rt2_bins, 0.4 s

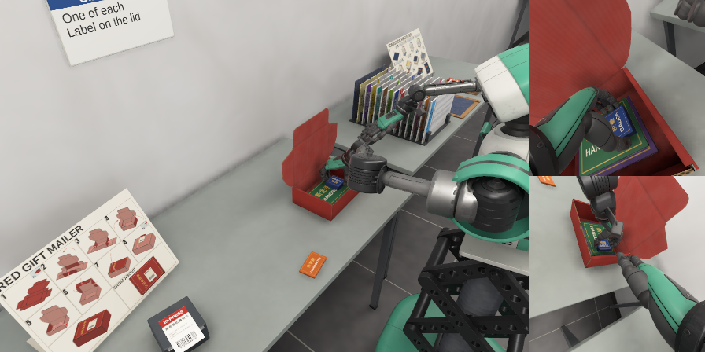R 446 -302 149, -5 -3 -100, 79 62 -6, 30, tips 55 104 74, 27 143 97, 5 154 102, -18 145 98, -40 123 85. L 564 -115 41, 1 -4 -100, -100 8 -1, 62, tips 15 -6 124, 21 -83 125, 4 -83 125, -12 -83 122, -28 -79 109. Base. Camera 62 977 930, 50 -63 -59, -81 -59 -6

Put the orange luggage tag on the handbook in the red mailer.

0 128 128 128 128 128 128 177 128 128 128 128 128 128 128 128 128 128 128 128 128 128 128 128 128 129 128 128 128 74 127 127 128 128 126 128 128 126 128 128 126 128 128 121 128 128 128 128
